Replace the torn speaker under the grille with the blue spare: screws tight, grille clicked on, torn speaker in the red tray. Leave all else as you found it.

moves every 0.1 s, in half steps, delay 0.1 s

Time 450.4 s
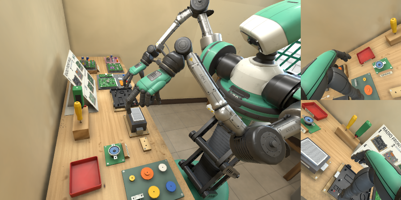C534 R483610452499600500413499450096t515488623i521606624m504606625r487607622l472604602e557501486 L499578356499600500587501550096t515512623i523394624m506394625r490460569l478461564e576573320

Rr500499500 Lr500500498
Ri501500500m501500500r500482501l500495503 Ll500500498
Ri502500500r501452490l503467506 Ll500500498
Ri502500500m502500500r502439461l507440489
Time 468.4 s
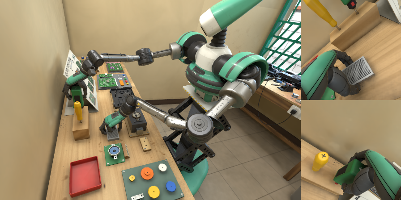C534 R413614413500600500405500469050t515513625i524579626m506578625r490540566l479539559e492577484 L461654396498600500594502535060t515490624i524416625m507416625r490457556l478458551e554597356

Rt499504500i500494500m500495500 Lt500506500i500495500m500495500r500502506l500502505
Rt499504500i500494500m500495500 Lt500501500i500500499m500499500r500501505l500501504
Rt500499500i500494500m500495500 Li500501500m500501500r500500504l500500503
Rt500501500i500499500m501500500 Lt500499500i500501500r500500502l501500502
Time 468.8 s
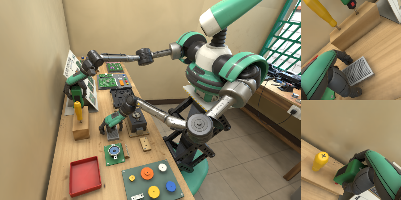C534 R413614413500600500405500469040t515517625i524572626m506572625r490540566l479539559e492577484 L460654396498600500594502535075t515498624i524408625m507408625r490459562l478461556e554597356

Rt501516497i499493498m500494498r500501498l500501499 Lr500500502l501500502
Rt502531492i498487496m500489495r500500497l501500498
Rt503539487i498481494m499483493r500500497l501500497 Lr500500502
Rt503535489i498483495m499485494r500500497l501500497
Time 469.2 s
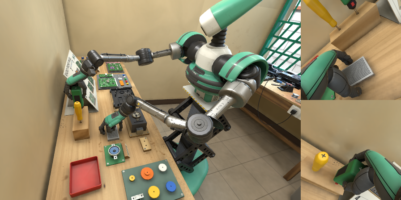C534 R413615413500600500405500469037t515518624i524570625m506570625r490540565l479539558e492577484 L460654396498600500594502535073t515497624i524409625m507409625r490459565l479460559e554597356

Rt502526493i499487497m499489496r500500497
Rr500500497l500500498
Rr500500497l500500498
Rl500501498
Rr500500497l500501498
hold
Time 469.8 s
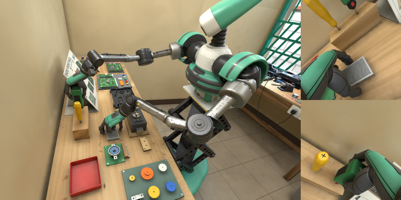C534 R413615413500600500405500469036t515519624i524570625m506570625r490540560l479540553e492577484 L460654396498600500594502535073t515497624i524409625m507409625r490459566l479460559e554597356

hold
R503498501r500501498l500501499
hold
hold
R502478499 L500482500
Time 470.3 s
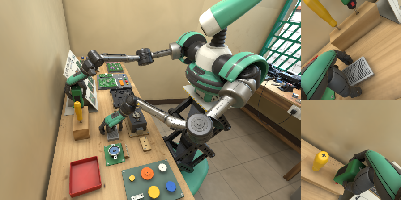C534 R413615413500600500405500469036t515519624i524570625m506570625r490541557l478541552e492577484 L460654396498600500594502535073t515497624i524409625m507409625r490459566l479460559e554597356

R500460500r500501499l500501499 L502464499
R500448500t502528492i498486496m500488496 L505454496
R503446501t502532490i498484495m500486495r499501499 L510450494e499478483
R503444501t503535488i498482494m500484494r499501499 L521438487e506474472
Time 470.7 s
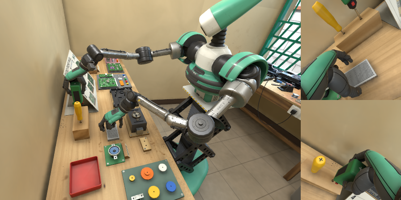C534 R413607413500600500405500469036t515519624i524570625m506570625r490542557l478542551e492575484 L461647395498600500594502535073t515497624i524409625m507409625r490459566l479460559e554595354

R503444501t503537487i498481494m499483493 L531426481e515474463
R506442500r500501499 L540430477500502500500
R516434498 L545440479498508501500
R546446496500490500500 L552460485500518504500
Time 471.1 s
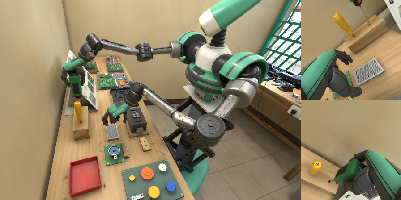C534 R414595413500600500405500469036t515519624i524570625m506570625r490543556l478542551e491570483 L468632391497600500594503534073t515497624i524409625m507409625r490459566l479460559e558590347

R576462497500478500500e495514545 L557476487499528509500
R594482498500472500500e497528551 L562486488499532509500
R602494495501472497500e503530549 L565490489499534509500
R604500494501472497500e503528540 L567494490500534511500
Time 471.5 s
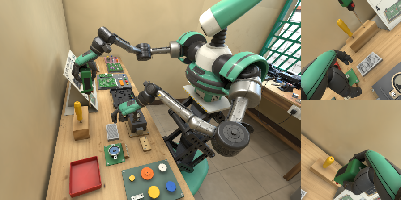C534 R430588412499600500411499454036t515519624i524570625m506570625r490543556l478542551e490572491 L480627389491600500599509513073t515497624i524409625m507409625r490459566l479460559e571587336

R604500494501472497500e506526534 L565494490500534511500
R604500494501472497500e506524530 L567496490502534510500
R604500494499472498500 L565496489501534508500
R604500496499472498500 L553498491500528506500
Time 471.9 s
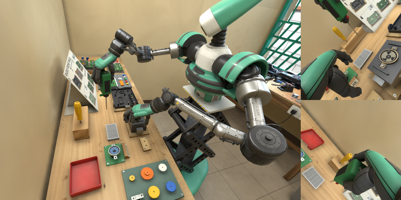C534 R453588410499600500423499437036t515519624i524570625m506570625r490543556l478542551e491577499 L495626386483598503598517488073t515497624i524409625m507409625r490459566l479460559e589581328

R605500493501472497500 L537498496500520506500
R604502494501472497500 L521498498
R602504495501474497500
R597508495499480498500
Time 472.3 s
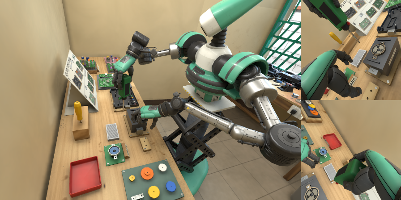C534 R475588409499600500437499422036t515519624i524570625m506570625r490543556l478542551e492582502 L501625386480598505595521476073t515497624i524409625m507409625r490459566l479460559e601575325

R590512493499488498500
R568510496
R542508498
R521504498 L500500500
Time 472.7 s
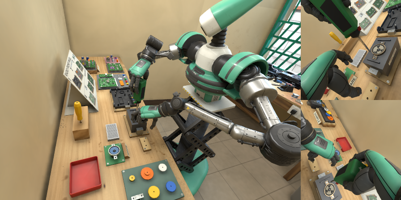C534 R492591408500600500443499418036t515519624i524570625m506570625r490543556l478542551e494585501 L501625385480598505595521476073t515497624i524409625m507409625r490459566l479460559e601575325

hold
hold
hold
R498506505497500499500
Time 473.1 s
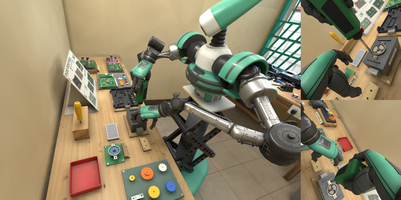C534 R493592407500600500443500418036t515519624i524570625m506570625r490543556l478542551e494586500 L501625385480598505595521476073t515497624i524409625m507409625r490459566l479460559e601575325

R496512510493500499500
R497508508495500498500
hold
R500498500
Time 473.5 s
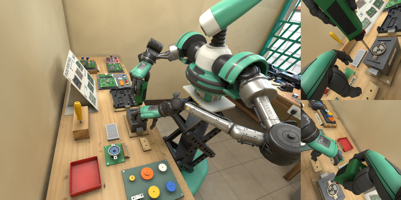C534 R493594409501600497443498418036t515519624i524570625m506570625r490543556l478542551e495588503 L501625386480598505595521476073t515497624i524409625m507409625r490459566l479460559e601575325

hold
R501500502e498494505
R501506502
R502512499
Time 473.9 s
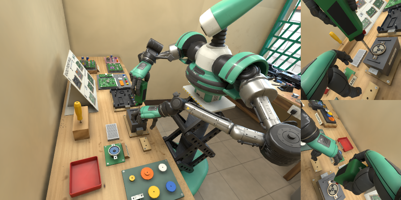C534 R493594409501600497443498418036t515519624i524570625m506570625r490543556l478542551e495588504 L501625385480598505595521476073t515497624i524409625m507409625r490459566l479460559e601575325

R502514499
R500512500
R500512500
R501514502
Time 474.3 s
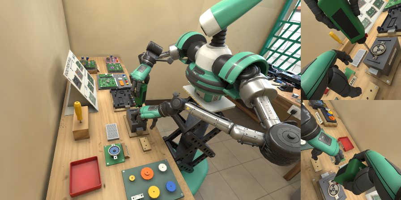C534 R493597408501600496443498418036t515520624i524570625m506570625r490543556l478542551e495589505 L501625385480598505595521476073t515497624i524409625m507409625r490459566l479460559e601575325

R501516502
hold
hold
hold
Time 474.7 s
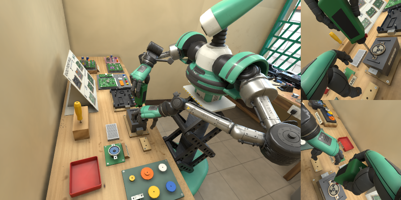C534 R493597409501600496443497418036t515519624i524570625m506570624r490543556l478542551e496589505 L501625386480598505595521476073t515497624i524409625m507409625r490459566l479460559e601575325

hold
hold
Lt500502500i499497500m499507499
Lt500507500i496492500m498523490
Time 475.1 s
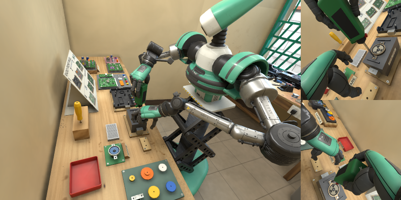C534 R493597409501600496443497418036t515519624i524570625m506570624r490543556l478542551e496589505 L501625386480598505595521476073t515497624i524409625m507409625r490459566l479460559e601575325

Rt505537488m500484495 Lt500511500i493488499m499542469
Lt500512499i493489498m501537455
Lm502520464
Lm501505485
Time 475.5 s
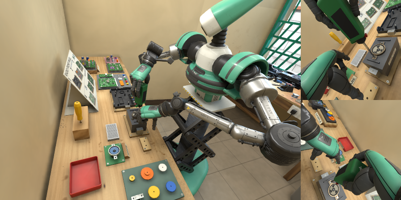C534 R493597408501600496443497418036t516519624i524570625m507570624r490543556l478542551e495589505 L501625386480598505595521476070t515510624i516395624m506454586r490459566l479460559e601575325

Lm500501494
hold
Lm500500497
hold
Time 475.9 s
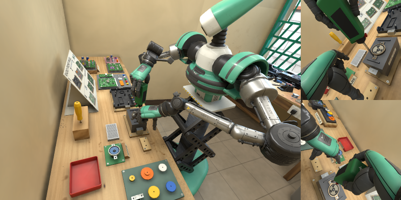C534 R493597408501600496443497418036t516519624i524570625m507570624r490543556l478542551e495589505 L501625386480598505595521476071t515512623i515394624m506456575r490459566l479460559e601575325

hold
hold
hold
R500518500
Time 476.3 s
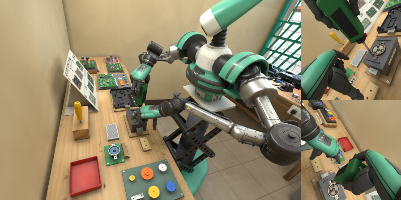C534 R493596408500600496443497418036t516519624i524570625m507570624r490543556l478542551e495589505 L501625386480598505595521476072t515512623i515394624m506456574r490459566l479460559e601575325

hold
hold
R498518501
hold
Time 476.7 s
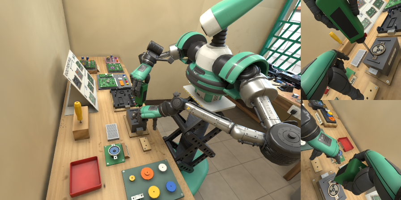C534 R493596408501600496443497418036t516519624i524570625m507570624r490543556l478542551e495589505 L501625386480598505595521476072t515512623i515394624m506456574r490459566l479460559e601575325

hold
hold
hold
Lt500497501i500509502
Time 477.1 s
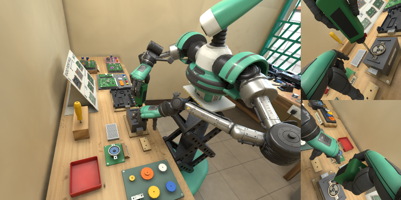C534 R493596408501600496443497418036t516519624i524570625m507570624r490543556l478542551e495589505 L501625386480598505595521476072t515512623i515394624m506456574r490459566l479460559e601575325

R501514502 Lt500491502i500515502
R500506500 Lt500489501i500516497
R498496501 Lt500488500i500511492
R498484501 Lt500491497i500504495
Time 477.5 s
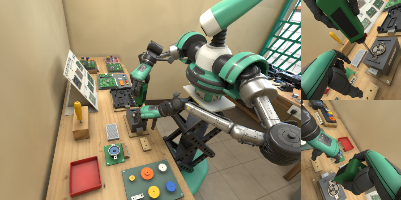C534 R493596408501600497443498418036t516519624i524570625m507570625r490543556l478542551e495589505 L501625386480598505595521476052t515502625i515412623m506456574r490459566l479460559e601575325

R498474505 Lt500491492i500502495
R493476525 Lt501493498i500505498
R485486547t503537487m499483493 Lt500487503i501515496m500500497r500500498l500500499
R477494559 Lt500502501i500499499m500500499r500501500l500501501
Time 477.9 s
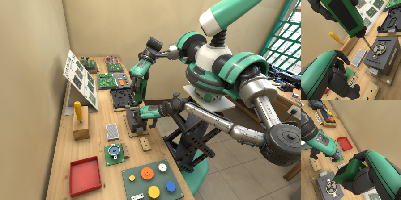C534 R491592412501600497443498418036t516519624i524570625m507570625r490543556l478542551e495587506 L501625385480598505595521476038t516490621i515418617m506456574r490459566l479460559e601575325

R478500561 Lt500501494i500496500m500500501
R483502548 Lt500494495i500502500m500500499r500500499l501500499
R488500533 Lt501482496i502515497m500500497r500500497l501500497
R493498516 Lt500503499i500497500m500500501r500500501l501500500
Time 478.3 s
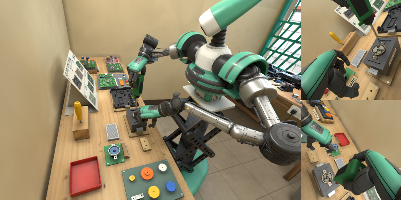C534 R487592424501600496443498418036t516519624i524570625m507570625r490543556l478542551e497587518 L501625386480598505595521476030t515484618i516423616m506456573r490460565l479461559e601575325

Lt500510498i499489501r500500502l500500502
Lt499512498l500500502
Li499496500
R501500502 Lt498501499
